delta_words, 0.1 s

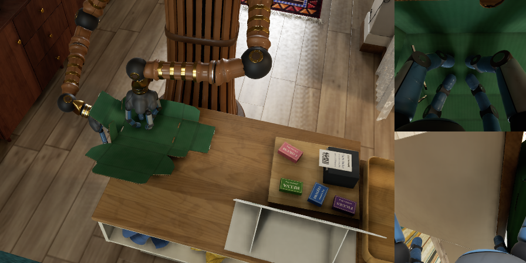R -286 1355 1082, 90 38 -20, 5 -55 -83, 195, tips 0 -137 159, 138 3 161, -7 131 166, -138 0 162. L -205 1248 1040, -1 100 -1, 87 1 49, 33, tips 0 26 178, 27 -1 178, -2 -27 179, -28 0 179. Base. Camera 2119, 1 78 62, 100 -1 0

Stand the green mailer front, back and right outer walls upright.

R left 3 up 9 near 15 tipnear 6 tipleft 2t500501500i505502495m507511493r500500500 L right 2 down 12 away 5 tipaway 1 open 3t500503501i503502501m507500501r500501500 B500500500
